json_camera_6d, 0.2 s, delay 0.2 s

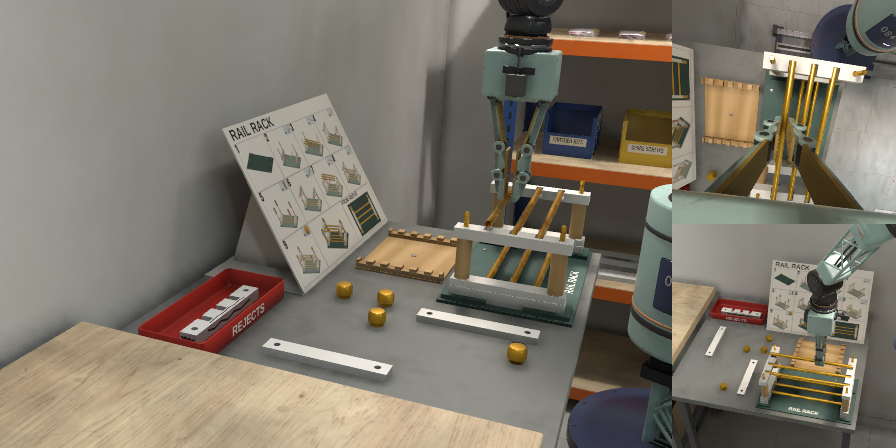R 311 -66 1345, -3 95 31, 92 15 -36, 10. Base. Camera 1316, 3 -95 -32
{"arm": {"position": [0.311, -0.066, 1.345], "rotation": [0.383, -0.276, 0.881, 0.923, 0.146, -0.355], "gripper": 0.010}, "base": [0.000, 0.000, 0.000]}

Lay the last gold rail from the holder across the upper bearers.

{"arm": {"position": [0.311, -0.059, 1.349], "rotation": [0.380, -0.234, 0.895, 0.923, 0.149, -0.354], "gripper": 0.000}, "base": [0.000, 0.000, 0.000]}
